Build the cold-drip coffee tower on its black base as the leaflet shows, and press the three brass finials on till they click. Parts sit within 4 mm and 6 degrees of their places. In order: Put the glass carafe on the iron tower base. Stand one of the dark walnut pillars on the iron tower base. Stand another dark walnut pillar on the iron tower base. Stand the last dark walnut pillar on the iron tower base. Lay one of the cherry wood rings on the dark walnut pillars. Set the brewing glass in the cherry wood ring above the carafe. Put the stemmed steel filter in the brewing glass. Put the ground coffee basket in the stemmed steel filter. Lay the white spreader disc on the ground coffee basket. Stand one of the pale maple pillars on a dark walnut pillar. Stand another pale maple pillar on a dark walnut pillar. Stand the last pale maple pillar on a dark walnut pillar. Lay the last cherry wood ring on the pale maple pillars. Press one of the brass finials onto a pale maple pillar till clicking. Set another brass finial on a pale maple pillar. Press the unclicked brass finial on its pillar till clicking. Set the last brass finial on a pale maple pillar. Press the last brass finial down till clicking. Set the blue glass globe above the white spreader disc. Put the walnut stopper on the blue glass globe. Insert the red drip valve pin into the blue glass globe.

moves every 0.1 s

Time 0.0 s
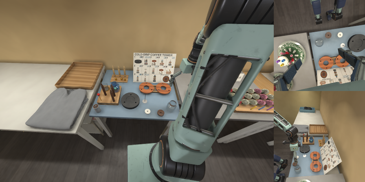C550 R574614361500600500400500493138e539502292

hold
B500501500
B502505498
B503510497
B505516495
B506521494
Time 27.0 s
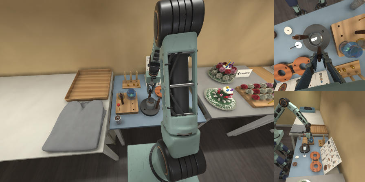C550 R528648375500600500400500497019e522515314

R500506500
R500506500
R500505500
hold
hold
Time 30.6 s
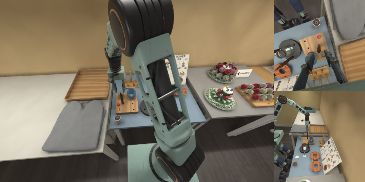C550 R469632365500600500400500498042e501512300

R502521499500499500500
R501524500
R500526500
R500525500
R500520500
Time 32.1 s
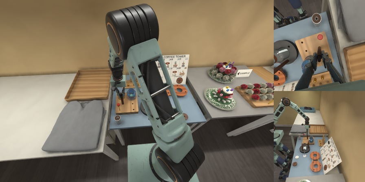C550 R470648365500600500400500497019e497518307

hold
R500499500
R500493500500500500494
R500486500
R501478500
R504473499
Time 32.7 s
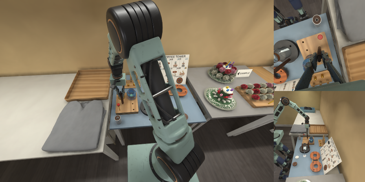C550 R470642365500600500400500497019e499515304

R515472496
R528475492
R539484490
R545493488
R548500487
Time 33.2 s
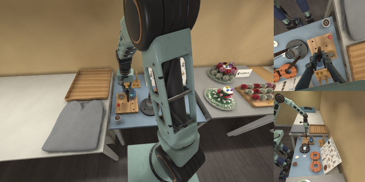C550 R486632360499600501400499497019e509507296

R549504487
R547506487
R547508487
R542512489
R535518491
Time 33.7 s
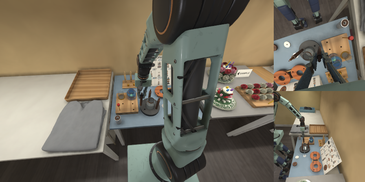C550 R511636354499600500400499497019e519503292

R522520494
R509519497
R502511499
R500504500
hold
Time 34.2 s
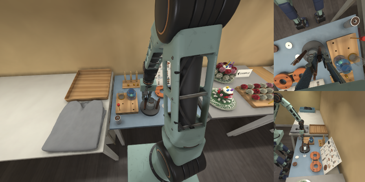C550 R517643352500600500400500497019e520505297

hold
hold
R500502500
R500504501500501499500
R500505501
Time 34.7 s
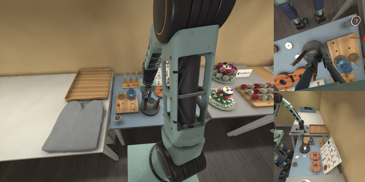C550 R517644352500600500400500498019e519505297

R500505500
R500505500
R500506500
R500506500
R500505500
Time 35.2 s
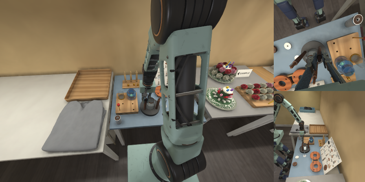C550 R517648352501600500400501498019e519507300

R500505500
R500505500
R500505500
R500505500
hold
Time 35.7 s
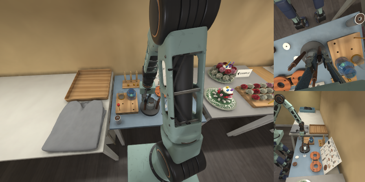C550 R517650352501600500400501498019e518508302

R500501500
R500500500
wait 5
R500500500500500500540
R500500500500500500540
R500500500500500500540
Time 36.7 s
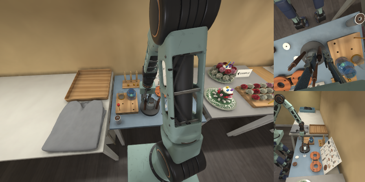C550 R517650352501600500400501498025e518508302

R500500500500500500538
hold
hold
hold
hold
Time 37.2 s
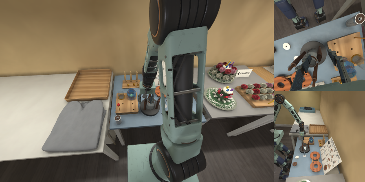C550 R517650352501600500400501498069e518508302

R500495500
R500487500
R500475500
R500462500
R502457503
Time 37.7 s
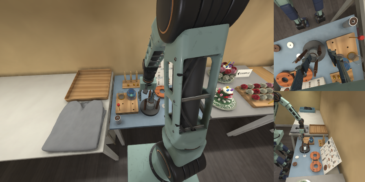C550 R517637352501600501400501498069e520504294

R507460509
R514472520
R522483533
R528496541
R530505544
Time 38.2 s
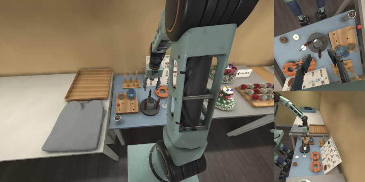C550 R526626365501600500400501498069e523504295

R530510545
R530513544
R529515543501499500500
R529518542
R527523540501500500500
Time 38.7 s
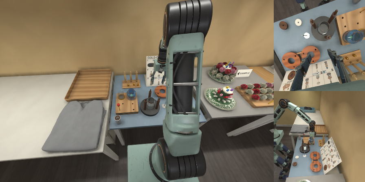C550 R542633388500600499400500497069e528516316

R525530537
R520538530
R513546519
R506550510
R501551504
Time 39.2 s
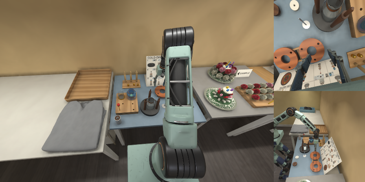C550 R551654402500600499400500497069e533534332

R499545501
R500533499
R500519499
R500508499
hold
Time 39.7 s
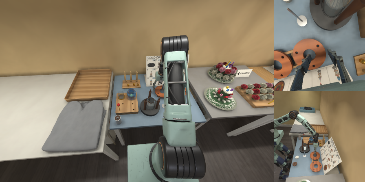C550 R551670402501600500400501497069e534542337

hold
hold
R498509500501500501500
R497517500
R497520500
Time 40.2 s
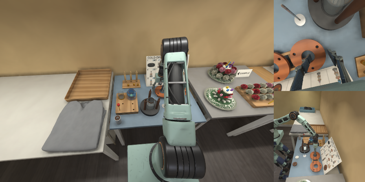C550 R551675402500600501400500497069e535544338

R499517501
R500510500
hold
hold
R500500500500500500469
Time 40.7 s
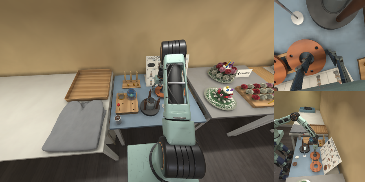C550 R550678402500600501400500497069e535547340

hold
hold
hold
hold
hold
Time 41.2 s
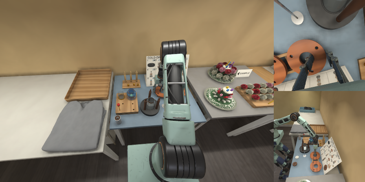C550 R550678402500600501400500497047e535547340

R500498500
R500492500
R500482500
R500470500
R500460500
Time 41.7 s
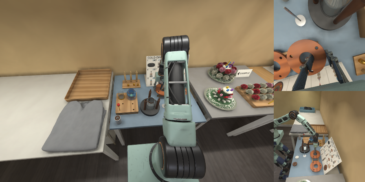C550 R550669402500600501400500497047e535542337

R499453499e492474484
R498449497
R492452490
R486456483
R479461475
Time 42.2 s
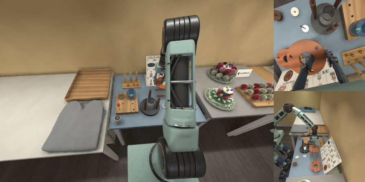C550 R546643396500600502400500497047e531526326

R475468470
R472474465
R471477463
R470480463
R469483462
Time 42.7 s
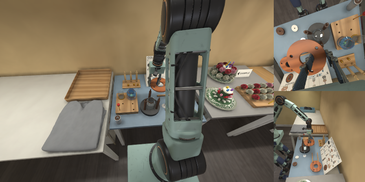C550 R531630377500600502400500497047e524510307

R469488462
R469493462499500499500
R474504468
R480514476
R489520487
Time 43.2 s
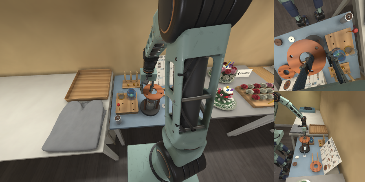C550 R517632361501600501400501497047e521504294

R496520495
R499513499
hold
hold
R500500500
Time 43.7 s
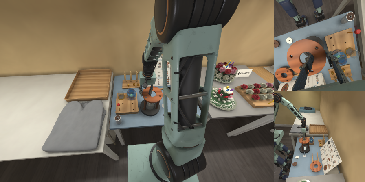C550 R516636360500600501400500497047e520505296

R500502500500501501500
R500504500
R500505500
R500505500
R500505500
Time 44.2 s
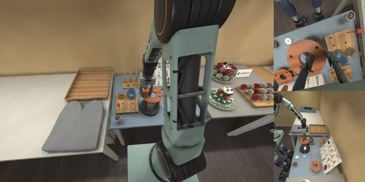C550 R516638360499600501400499498047e520506298

R500505500
R500505500
R500505500
R500505500
R500505500
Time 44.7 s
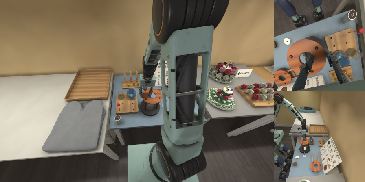C550 R516641360499600501400499498047e519507300

R500504500
R500504500
R500505500
R500506500
R500505499
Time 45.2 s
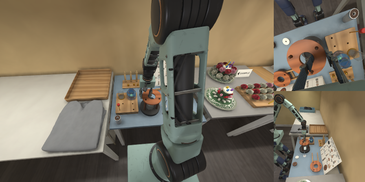C550 R516644360499600501400499498047e519508302

R500504499
R500502500
hold
hold
R500501500500500500517
hold
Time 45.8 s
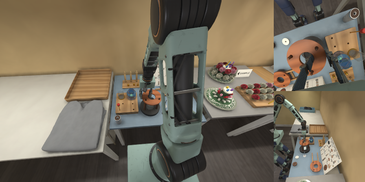C550 R516645360499600501400500498048e519508302

hold
hold
R500499500
R500493500
R500485500
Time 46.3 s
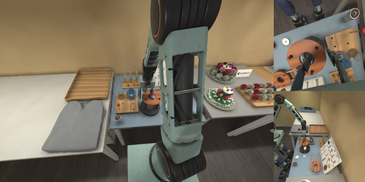C550 R516644360500600501400500498065e519508302

R498476501
R495472502500498500500
R486475506500493500500
R477483510500489500500
R469495514499486500500
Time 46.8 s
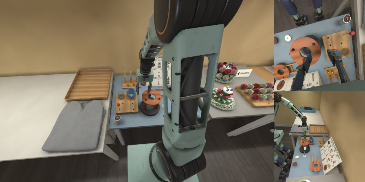C550 R510632362499600501401499489065e519505296

R466503515499484500500
R466509516500483500500
R467511515501483500500
R466512515501483500500
R467513515500483500500
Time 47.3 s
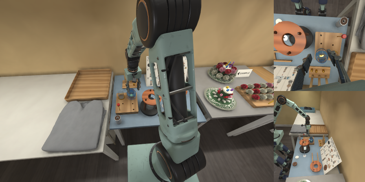C550 R494635370500600500408500462065e512511305

R467514515500483501500
R467514514500483501500
R467513514501482500500
R467514515501483500500
R469518514501484501500
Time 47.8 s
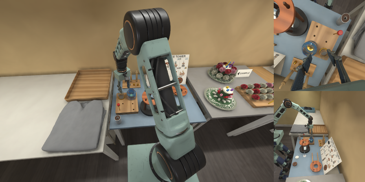C550 R474643379500600500427500432065e504521315

R473521512500487501500
R481521508500491500500
R490519505501496500500
R496511502
hold
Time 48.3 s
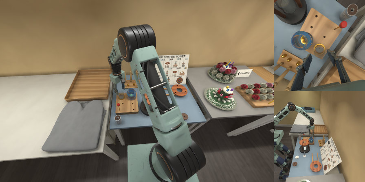C550 R465653383500600500437500422065e499530321

hold
R501500500500500500512
hold
hold
hold
hold
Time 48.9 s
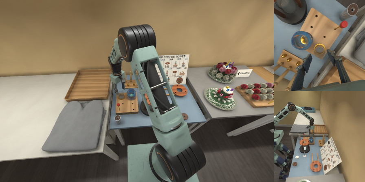C550 R466653383500600500437500422065e499530321

hold
hold
hold
R500501500
R499506500
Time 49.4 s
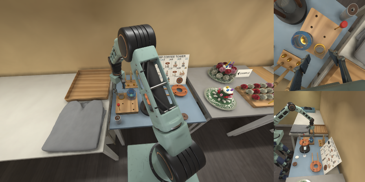C550 R466653383500600500437500422077e499530321

R499511500500499500500
R499516500
R500519500e494509505
R500517500e494508504
R500512500
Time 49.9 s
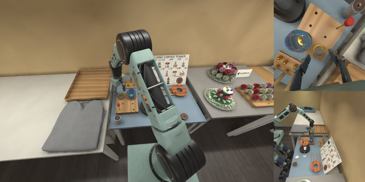C550 R465662383500600500438500422077e497534324

R500506500
hold
hold
R500500500500500500473
R500500500
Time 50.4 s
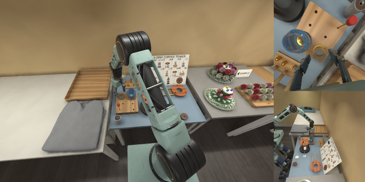C550 R465663383500600500438500422073e497535324

hold
hold
hold
hold
R500498500
R500492500
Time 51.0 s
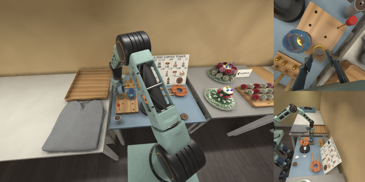C550 R465663383500600500438500422053e497535324

R500484500
R500477500
R500473500
R500464500
R501456500
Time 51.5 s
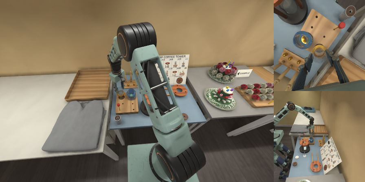C550 R465647383500600501438500422053e499528320

R507451497
R516451494
R528456490
R538464487
R543472485
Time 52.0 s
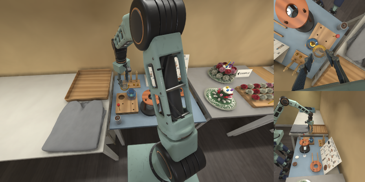C550 R479624378499600501438500422053e510514308

R546477484
R548481483
R550483482
R551484482
R549485482
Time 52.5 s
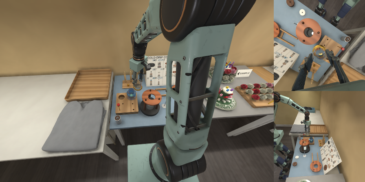C550 R505615368499600501438500422053e522503294

R551488482
R550493483500500500500
R544505485
R535515487
R520521493
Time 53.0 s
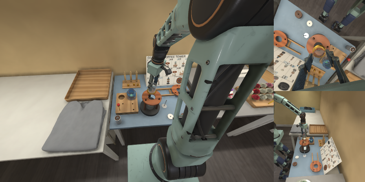C550 R527615360499600501438500422053e530500285

R508521498
R502513500
R500504500
hold
hold
hold
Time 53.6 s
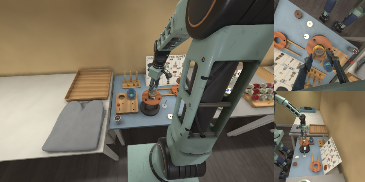C550 R529621360499600501438500422053e530500288

R500502500
R500504500
R500505500499501499500
R499505500
R499505500500500500500
